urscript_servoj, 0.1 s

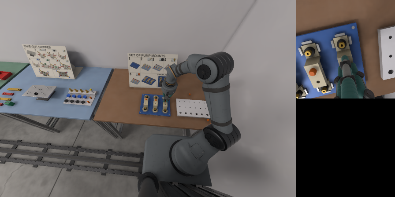R joints 55 -88 34 105 -12 47 -9, 462 71 910, 1 0 -100, 50 -87 0, 14. Torso joints 764. Base. Head 5 56. Camera 10 175 1586, 56 5 -83, 9 -100 0
servoj([0.9664, -1.5369, 0.5978, 1.8343, -0.2175, 0.8159, -0.1613])
rq_move(227)
set_torso([0.764])
set_base([0.000, 0.000, 0.0000])
set_head([0.0857, 0.9774])

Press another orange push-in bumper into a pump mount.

servoj([0.9607, -1.5318, 0.5907, 1.8319, -0.2225, 0.8316, -0.1653])
rq_move(254)
set_base([0.000, 0.000, -0.0001])
